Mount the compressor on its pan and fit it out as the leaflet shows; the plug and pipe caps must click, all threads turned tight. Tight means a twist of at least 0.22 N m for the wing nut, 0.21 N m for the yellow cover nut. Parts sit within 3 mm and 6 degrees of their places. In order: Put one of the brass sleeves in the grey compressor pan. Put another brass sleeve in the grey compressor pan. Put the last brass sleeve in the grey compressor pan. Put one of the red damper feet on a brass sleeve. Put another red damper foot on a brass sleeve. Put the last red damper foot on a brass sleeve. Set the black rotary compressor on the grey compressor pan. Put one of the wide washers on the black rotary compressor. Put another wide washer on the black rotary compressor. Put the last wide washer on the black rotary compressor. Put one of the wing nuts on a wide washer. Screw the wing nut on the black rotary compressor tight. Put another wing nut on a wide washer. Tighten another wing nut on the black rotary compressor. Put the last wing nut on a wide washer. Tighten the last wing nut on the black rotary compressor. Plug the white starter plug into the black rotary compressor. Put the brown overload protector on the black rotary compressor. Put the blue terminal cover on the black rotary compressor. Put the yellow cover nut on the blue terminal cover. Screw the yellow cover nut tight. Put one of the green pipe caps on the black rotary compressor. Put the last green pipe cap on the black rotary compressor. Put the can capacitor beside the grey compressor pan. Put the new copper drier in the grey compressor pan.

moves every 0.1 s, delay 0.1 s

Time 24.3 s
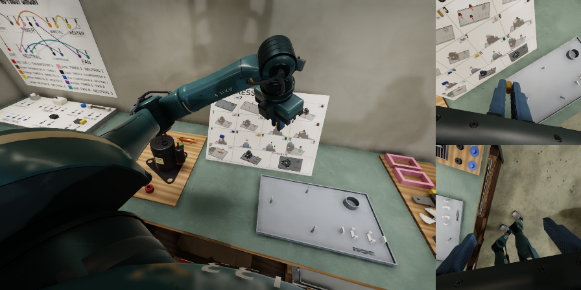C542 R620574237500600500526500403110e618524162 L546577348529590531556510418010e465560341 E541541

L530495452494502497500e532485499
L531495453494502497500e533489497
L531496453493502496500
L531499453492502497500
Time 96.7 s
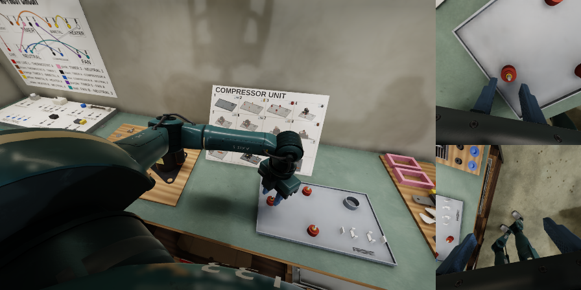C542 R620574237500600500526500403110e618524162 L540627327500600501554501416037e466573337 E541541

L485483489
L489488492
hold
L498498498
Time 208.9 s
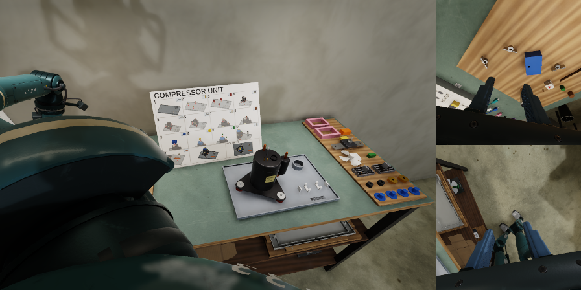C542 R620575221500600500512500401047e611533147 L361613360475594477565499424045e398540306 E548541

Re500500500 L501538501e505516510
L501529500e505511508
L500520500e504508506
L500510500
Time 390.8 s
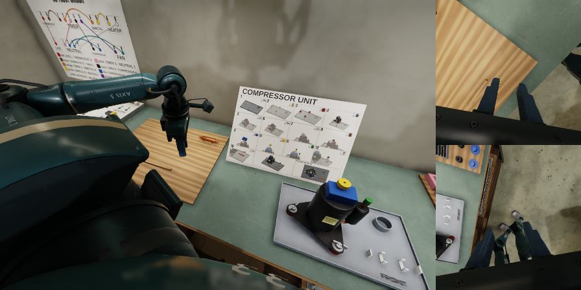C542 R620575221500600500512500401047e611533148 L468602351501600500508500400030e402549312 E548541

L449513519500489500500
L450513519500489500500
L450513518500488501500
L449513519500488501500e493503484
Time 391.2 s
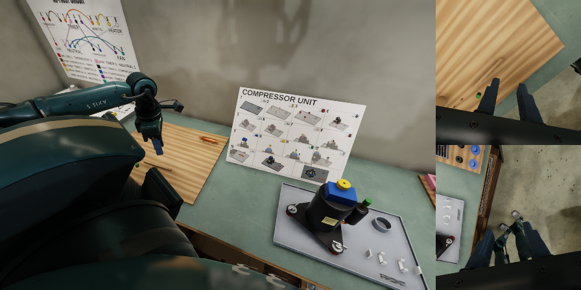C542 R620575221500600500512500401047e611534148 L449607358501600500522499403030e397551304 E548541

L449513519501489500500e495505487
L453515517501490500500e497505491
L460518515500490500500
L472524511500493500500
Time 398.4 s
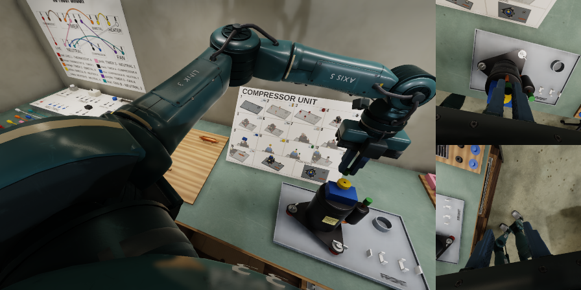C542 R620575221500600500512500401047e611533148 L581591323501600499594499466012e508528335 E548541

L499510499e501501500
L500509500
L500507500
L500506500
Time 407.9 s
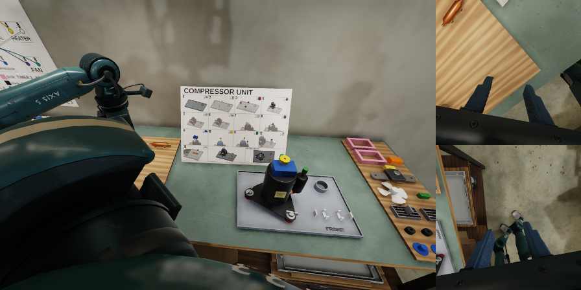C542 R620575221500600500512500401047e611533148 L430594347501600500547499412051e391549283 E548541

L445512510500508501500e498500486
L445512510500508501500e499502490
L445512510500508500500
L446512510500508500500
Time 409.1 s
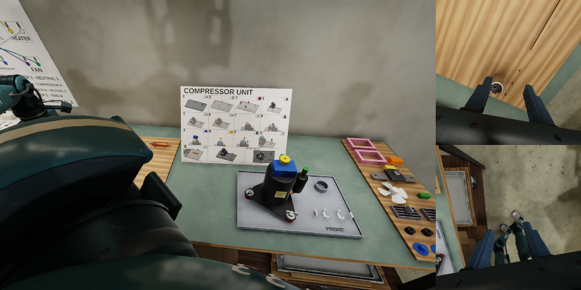C542 R620575221500600500512500401047e611533148 L361609358502600500516500401051e393551292 E548541

L479515506500503501500
L492516504
L499511503
hold
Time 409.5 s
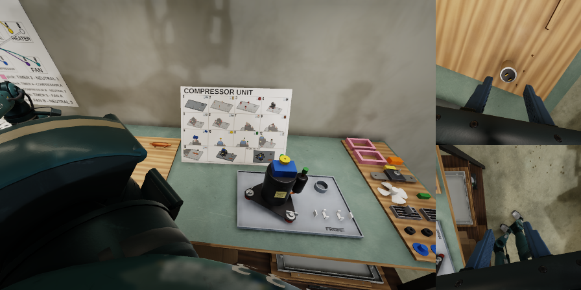C542 R620575221500600500512500401047e611533148 L354616359501600500513500401051e395552298 E548541

hold
hold
L500500500
hold
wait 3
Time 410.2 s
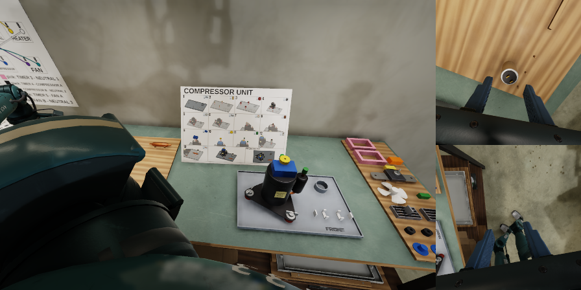C542 R620575221500600500512500401047e611533148 L354616359501600500513500401051e395552298 E548541

L501507499500501500500
L501514498
L501519499
L500520500
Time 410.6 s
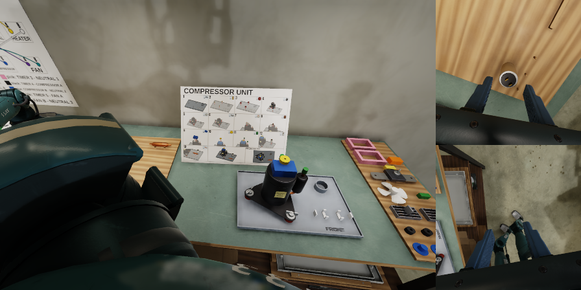C542 R620575221500600500512500401047e611533148 L354620359501600500512500401051e395554298 E548541

L500520500
L500519500
L500515500
L500510500
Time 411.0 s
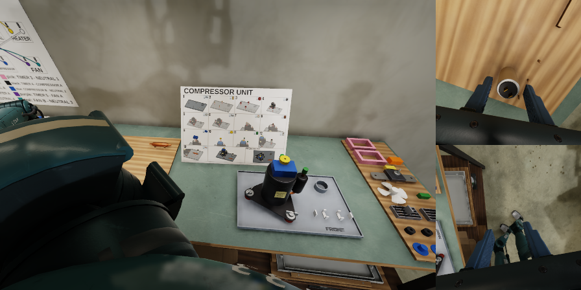C542 R620575221500600500512500401047e611533148 L354629359501600500512500401051e397558300 E548541

L500505500
hold
hold
L500500500500501500460
L500500500500501500460
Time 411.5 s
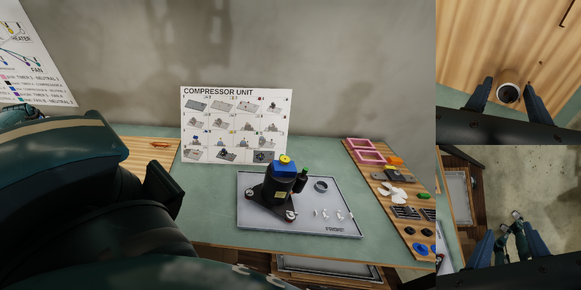C542 R620575221500600500512500401047e611533148 L354630359501600500512500401051e397559300 E548541

L500500500500500500460
L500500500500499500462
hold
hold
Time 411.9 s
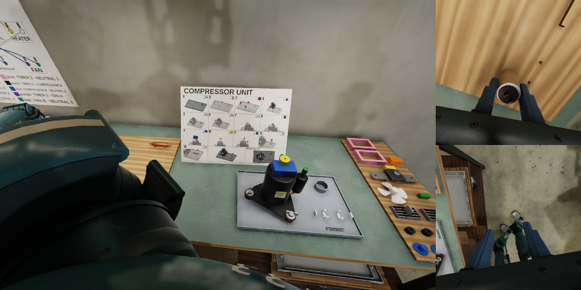C542 R620575221500600500512500401047e611533148 L354630359501600500512500401033e397559300 E548541

hold
hold
L500491500e499500496
L502481500
L508473501
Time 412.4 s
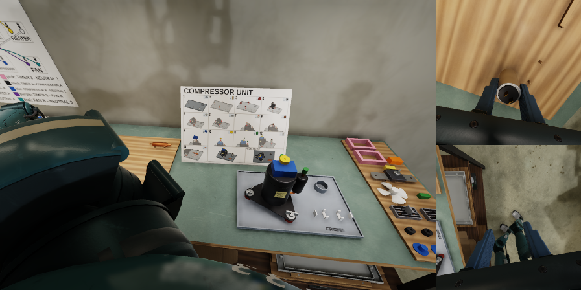C542 R620575221500600500512500401047e611533148 L355627359501600500512500401033e396558298 E548541

L516470502
L531476506500498500500
L545486508500496500500
L553492509500496499500e497500488
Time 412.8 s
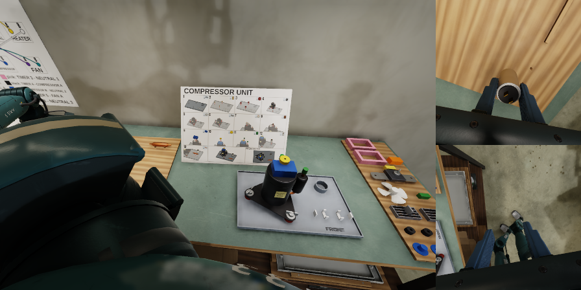C542 R620575221500600500512500401047e611533148 L364617361500600500514500401033e394554294 E548541

L555493509500496499500
L555494510500496499500
L554495510500496500500
L554495510500496500500e503502510
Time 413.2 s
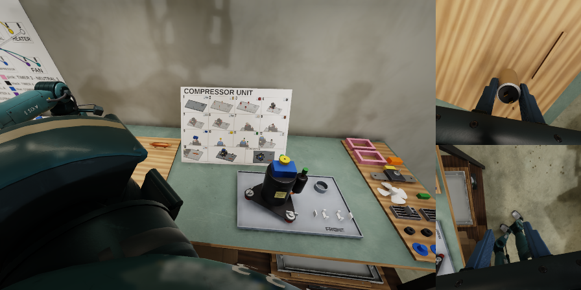C542 R620575221500600500512500401047e611533148 L389614366500600500520500402033e393552292 E548541

L555494510500496499500
L555494510500496499500
L554494509500496500500
L554494510500496500500e508498521
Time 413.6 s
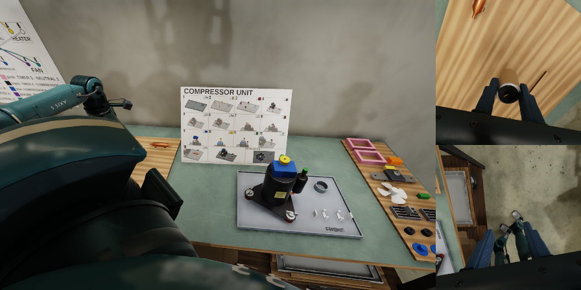C542 R620575221500600500512500401047e611533148 L412612370500600500526500403033e395552298 E548541

L555494510500497499500e510501523
L555494508500496499500e512500525
L554494507500496500500
L554495506500496500500
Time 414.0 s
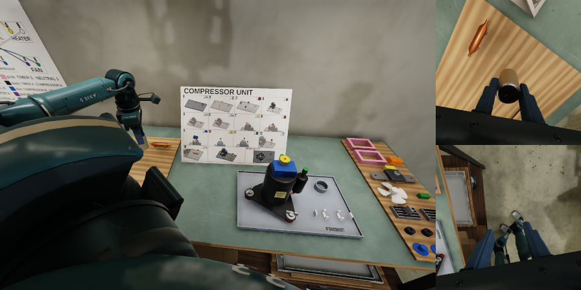C542 R620575221500600500512500401047e611533148 L435609374500600500531500405033e400551309 E548541

L555496504500496499500
L555496502500496499500
L555497501500496500500
L555498500500496500500
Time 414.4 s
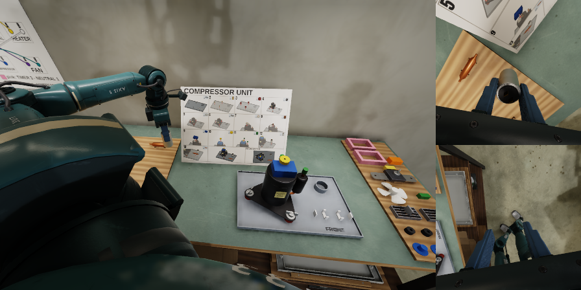C542 R620575221500600500512500401047e611533148 L458608376500600500537500407033e408547321 E548541

L555498498500496499500
L555498496500496499500
L555499495500496500500
L555499494500496500500
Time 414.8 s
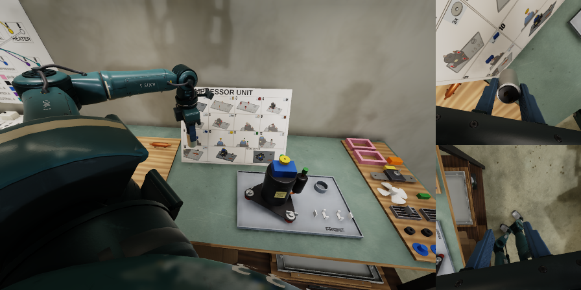C542 R620575221500600500512500401047e611533148 L478607375500600500542500409033e417544330 E548541

L554500493500496500500
L554500491500496499500e539490520
L554501489500496499500
L554501488500496500500
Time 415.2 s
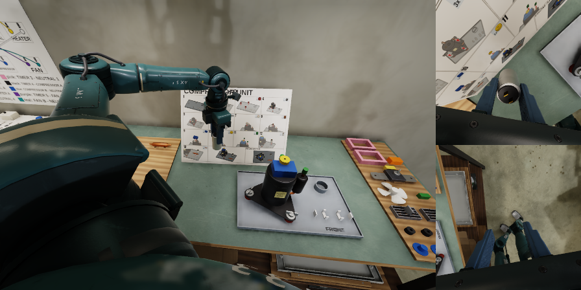C542 R620575221500600500512500401047e611533148 L504607372500600500548500412033e437539342 E548541

L553503486500496500500
L553503485500496499500
L552503484500496499500
L552504482500496500500e547495505
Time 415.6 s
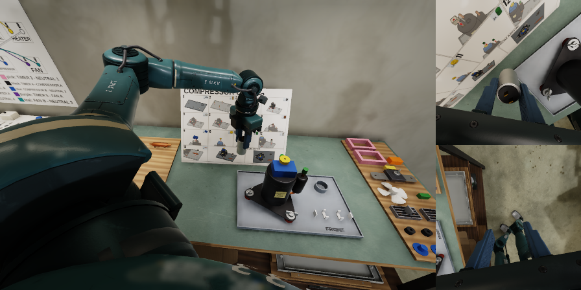C542 R620575221500600500512500401047e611533148 L527609366500600499553499415033e456539347 E548541

L552504482500496500500
L552503481500496500500
L552504481500496499500
L551504481501496499500
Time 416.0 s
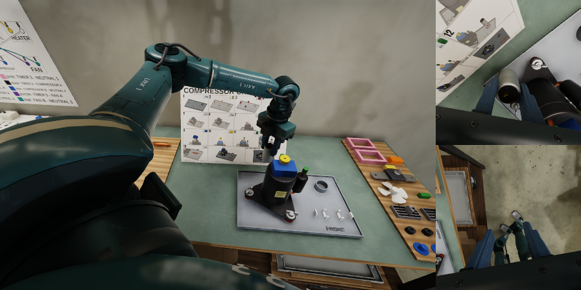C542 R620575221500600500512500401047e611533148 L549610359500600499558499419033e477538348 E548541

L551504481500496500500
L552504480500496500500
L552505480500496499500
L551504481501496499500
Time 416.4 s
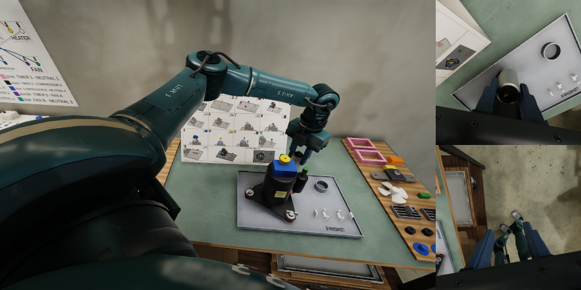C542 R620575221500600500512500401047e611533148 L571612351500600499563499422033e499541342 E548541

L549504482500497500500
L543506484500497500500
L534508488500497499500
L520512494
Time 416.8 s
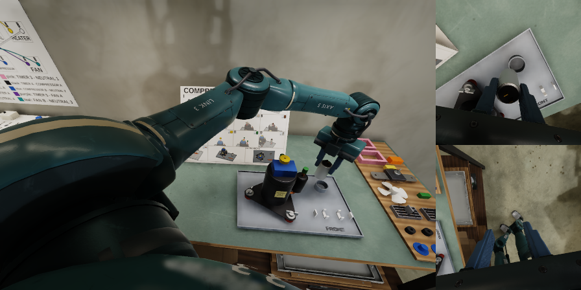C542 R620575221500600500512500401047e611533148 L589615345500600499567499425033e517545330 E548541

L508514498
L501511500501500500500
hold
hold
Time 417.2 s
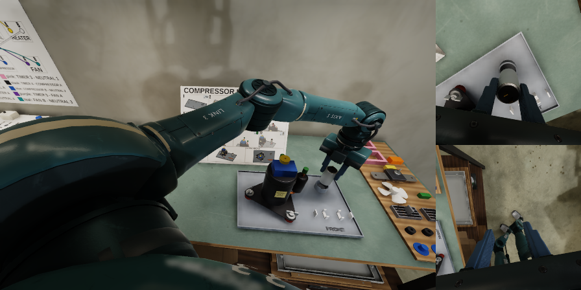C542 R620575221500600500512500401047e611533148 L591619344500600500567499426033e520548328 E548541

hold
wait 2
L500499501
hold
hold
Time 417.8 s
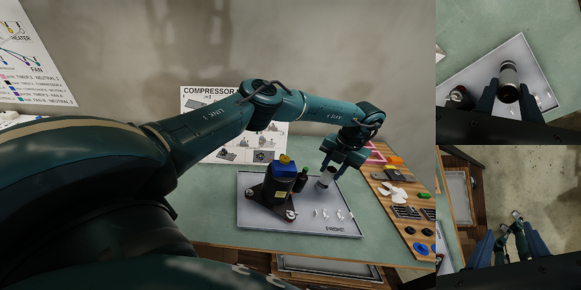C542 R620575221500600500512500401047e611533148 L591619344500600500567499426033e520548328 E548541

hold
L501505501
L501510501
L501512501
L501510501
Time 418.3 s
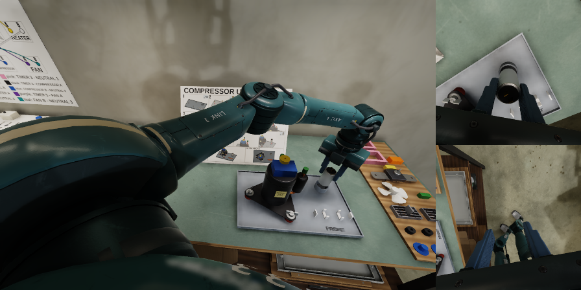C542 R620575221500600500512500401047e611533148 L591621345500600499567499426033e520549327 E548541

L501508500
L500506500
L500505500
L500504500
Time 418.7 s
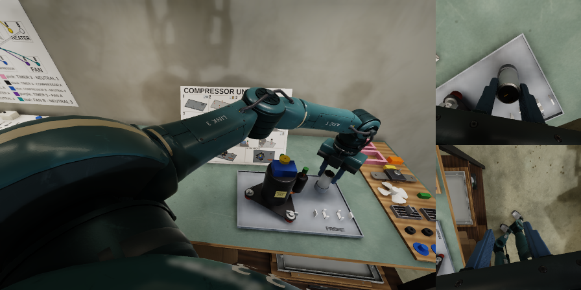C542 R620575221500600500512500401047e611533148 L592625345500600500567500426033e521552326 E548541

hold
hold
hold
L500504500
L500508500
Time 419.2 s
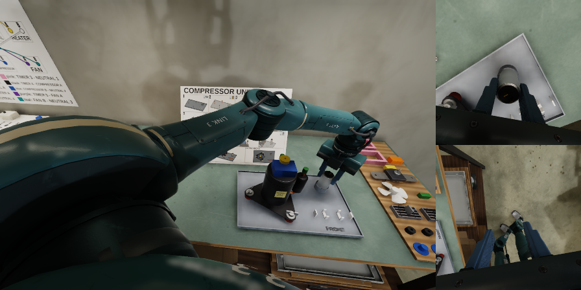C542 R620575221500600500512500401047e611533148 L592626345500600500567500426033e522553325 E548541

L500510500
L500508500500500500510
L500505499
hold
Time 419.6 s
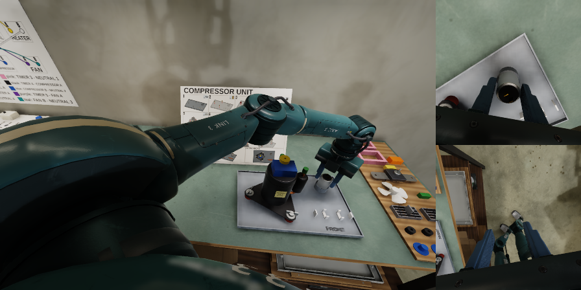C542 R620575221500600500512500401047e611533148 L592629345500600500567500426043e522554324 E548541

hold
L500499500
L500491501
L500481501
L500470500
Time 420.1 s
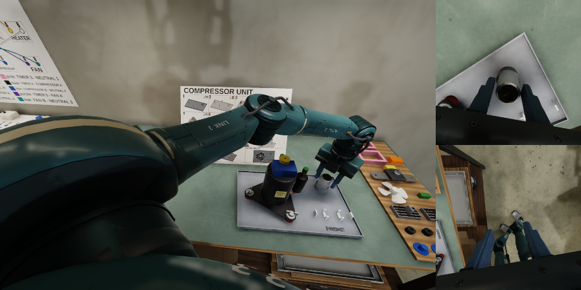C542 R620575221500600500512500401047e611533148 L592627345500600500567500426043e522552325 E548541

L499461500
L499452501
L500447501
L500444500
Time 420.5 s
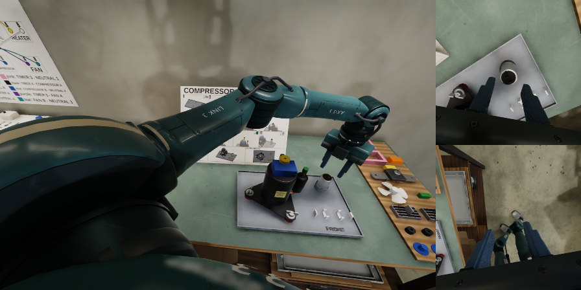C542 R620575221500600500512500401047e611533148 L591609345501600500567499426043e519542329 E548541

L498444499
L491446500e490468505
L483450500500499500500
L474463499500494500500
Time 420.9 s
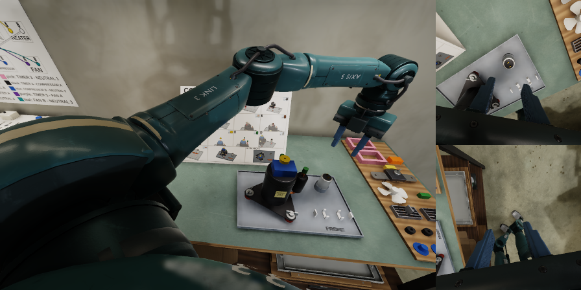C542 R620575221500600500512500401047e611533148 L589587345501600500567499426043e514529331 E548541

L467479498500489501492
L463492499500484501500
L460499499500481500500
L453503498499480500500
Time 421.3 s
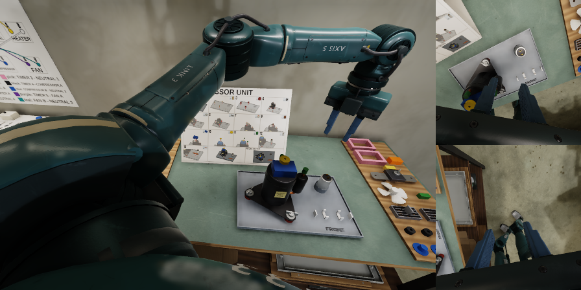C542 R620575221500600500512500401047e611533148 L575578344501600500579500439035e498524339 E548541

L447505498499480500500
L444506498500480501500
L443506497500480501500
L444506497499480501500
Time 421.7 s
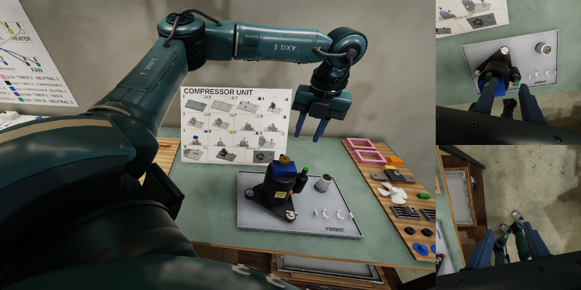C542 R620575221500600500512500401047e611533148 L554580342501600500593499463035e476524345 E548541

L445506498499480500500e445504503
L446507500500480500500e446505499
L447507502500480501500
L448508505499480501500
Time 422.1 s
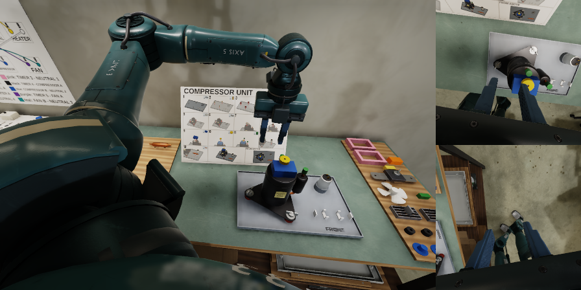C542 R620575221500600500512500401047e611533148 L533582341501600500599499488035e458525346 E548541

L449509507500480500500
L450509509500480500500
L452509512500480501500
L453510515500480501500
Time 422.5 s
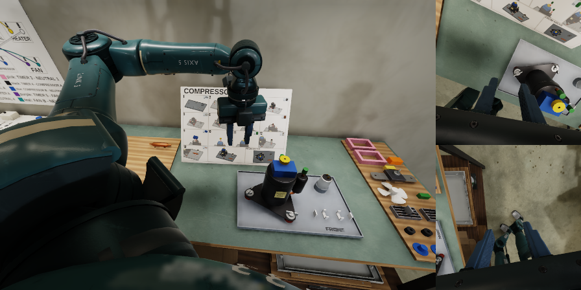C542 R620575221500600500512500401047e611533148 L509586344501600500598499520035e432535339 E548541

L454511517500480501500
L455511519500480500500
L457512521500480501500
L458513524500480501500
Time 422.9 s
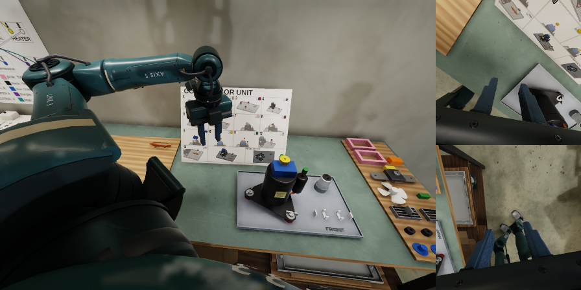C542 R620575221500600500512500401047e611533148 L492590350501600500589499545035e420542332 E548541

L459513527500481501500
L460514530500481500500e484515482
L461515531500480500500
L463515534500480500500
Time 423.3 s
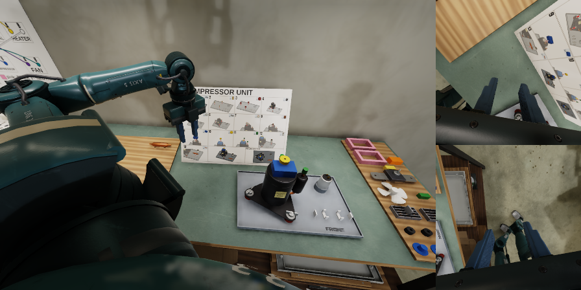C542 R620575221500600500512500401047e611533148 L473597362501600499571500571035e409550322 E548541

L464516535501481501500
L464516536501481500500
L464516536501480500500e500501500
L464516537500480500500e504499505
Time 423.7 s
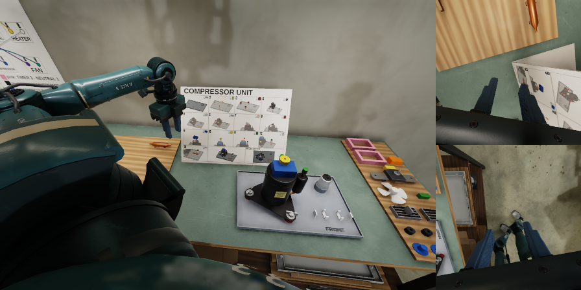C542 R620575221500600500512500401047e611534148 L457604376501600500547500588035e408550320 E548541

L466515537500481500500e507498508
L468515534501481501500
L470514531501481501500
L475516526501484500500
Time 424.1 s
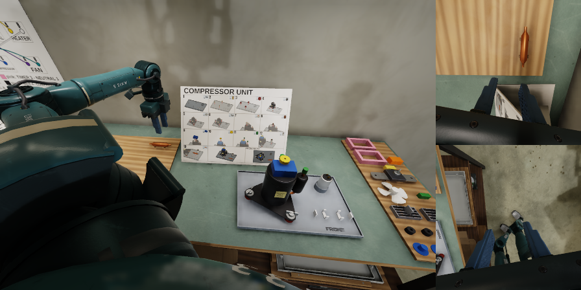C542 R620575221500600500512500401047e611533148 L444609389501600499524500597035e410549323 E548541

L481519522501488500500
L487527514
L493533508500498500500
L497530503
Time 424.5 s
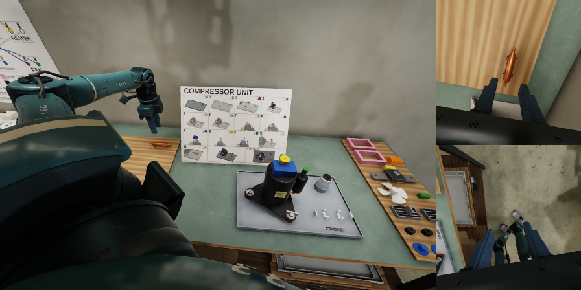C542 R620575221500600500512500401047e611533148 L434620398500600500506500600035e416546329 E548541

L500522501
L501512500
hold
hold
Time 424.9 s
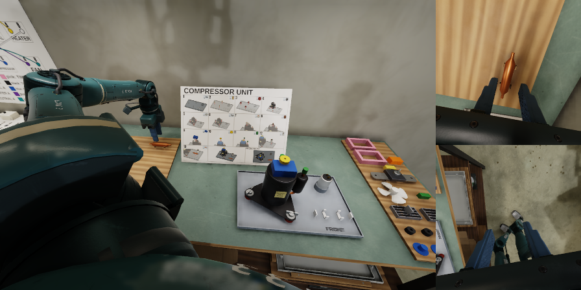C542 R620575221500600500512500401047e611533148 L434627399500600500506500600035e418545331 E548541

hold
hold
L501508498
L502517497
L502521498
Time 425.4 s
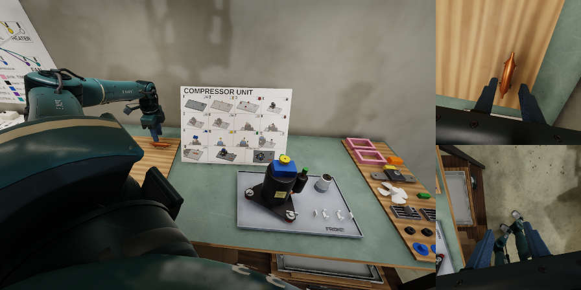C542 R620575221500600500512500401047e611533148 L434630399501600500506500600035e419545332 E548541

L501520499
L500517499
L499513500
hold
